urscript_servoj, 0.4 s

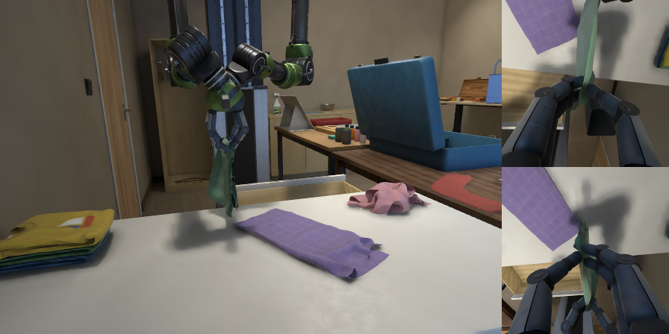R joints -3 11 89 40 -98 101, 521 -129 1017, -5 -1 -100, 0 -100 1, 0, tips 0 -12 144, 12 5 145, -12 4 146. L joints -42 -1 101 29 -63 129, 395 -126 1017, 14 -10 -99, 6 -99 11, 0, tips 0 9 146, 12 -7 148, -12 -8 148. Torso joints 837. Base. Camera 1285 -215 1149, -95 18 -24, 19 98 -4
servoj([-0.0497, 0.1900, 1.5569, 0.7022, -1.7159, 1.7548]) # right
rq_move(255) # right
set_thumb([0.000, -0.012, 0.144]) # right
set_index([0.012, 0.005, 0.145]) # right
set_middle([-0.012, 0.004, 0.146]) # right
servoj([-0.7387, -0.0138, 1.7692, 0.5080, -1.0998, 2.2478]) # left
rq_move(255) # left
set_thumb([0.000, 0.009, 0.146]) # left
set_index([0.012, -0.007, 0.148]) # left
set_middle([-0.012, -0.008, 0.148]) # left
set_torso([0.837])
set_base([0.000, 0.000, 0.0000])

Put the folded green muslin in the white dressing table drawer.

servoj([-0.1695, 0.0231, 1.7615, 0.6845, -1.6219, 1.9213]) # right
set_thumb([0.000, 0.010, 0.132]) # right
set_index([0.012, -0.011, 0.137]) # right
set_middle([-0.012, -0.015, 0.136]) # right
servoj([-0.7678, -0.2044, 1.9682, 0.4802, -1.1409, 2.2333]) # left
set_thumb([0.000, -0.017, 0.131]) # left
set_index([0.012, 0.014, 0.137]) # left
set_middle([-0.012, 0.014, 0.137]) # left
